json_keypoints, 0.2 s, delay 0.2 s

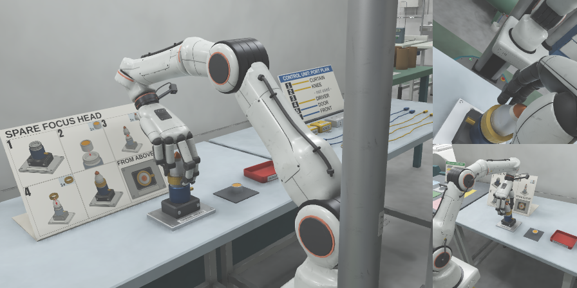R 573 -66 122, 0 -1 -100, -100 9 0, 71, tips 22 20 177, 34 112 178, 9 113 178, -14 58 94, -31 56 85. Base. Camera -292 634 543, 68 -67 -30, -71 -70 -5
{"arm": {"points": [574.0, -65.2, 241.8, 618.6, -70.4, 121.6, 528.4, -62.2, 121.9], "thumb": [21.7, 20.4, 176.6], "index": [33.9, 112.1, 178.0], "middle": [8.6, 112.6, 178.0], "ring": [-14.2, 57.6, 93.9], "little": [-30.7, 55.9, 84.6]}, "base": [0.0, 0.0, 0.000]}

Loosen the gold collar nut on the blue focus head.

{"arm": {"points": [573.8, -65.9, 240.9, 601.8, -68.3, 120.9, 544.9, -65.1, 121.0], "thumb": [21.8, 35.8, 176.7], "index": [33.9, 101.6, 178.1], "middle": [8.6, 98.8, 178.0], "ring": [-14.3, 57.6, 93.5], "little": [-30.1, 56.0, 84.1]}}
